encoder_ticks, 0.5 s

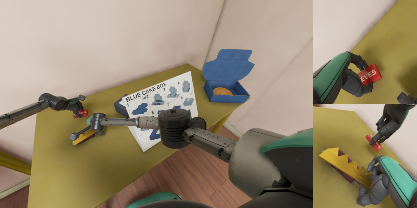R joints 62 -10 -89 45 29 -40 51, 552 179 13, 8 4 -100, 88 46 9, 29, tips 16 17 107, 16 77 107, 6 44 74, -10 40 66, -21 39 60. L joints 77 35 -98 55 64 -36 40, 672 264 61, 0 -1 -100, -100 -3 0, 40, tips 15 -19 124, 24 -73 125, 6 -74 125, -10 -43 56, -22 -42 51. Torso joints 313. Base. Head -18 42. Camera 106 -26 591, 67 -23 -71, -31 -95 2
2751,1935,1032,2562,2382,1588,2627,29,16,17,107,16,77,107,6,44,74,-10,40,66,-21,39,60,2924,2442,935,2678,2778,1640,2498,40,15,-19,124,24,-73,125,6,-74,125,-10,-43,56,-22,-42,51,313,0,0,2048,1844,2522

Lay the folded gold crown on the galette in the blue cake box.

2749,1927,1032,2551,2380,1591,2627,19,17,23,106,17,69,107,6,44,74,-10,40,66,-21,39,59,2924,2442,935,2678,2778,1640,2498,25,16,-31,122,23,-67,124,6,-68,124,-11,-43,55,-22,-42,51,313,0,0,2048,1844,2522
